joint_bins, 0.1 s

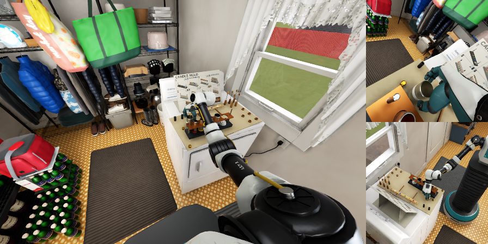R joints 42 21 66 34 -77 -27, 612 -341 1005, 1 0 -100, 94 33 1, 57, tips 15 10 124, 24 83 125, 6 83 125, -10 40 66, -21 39 60. Torso joints 443. Base. Head -26 43. Camera 50 -10 1555, 66 -33 -67, -44 -90 1

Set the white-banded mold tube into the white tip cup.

128 128 128 128 128 128 102 128 130 128 128 127 128 128 127 128 128 128 128 128 128 128 128 128 128 128 128 128
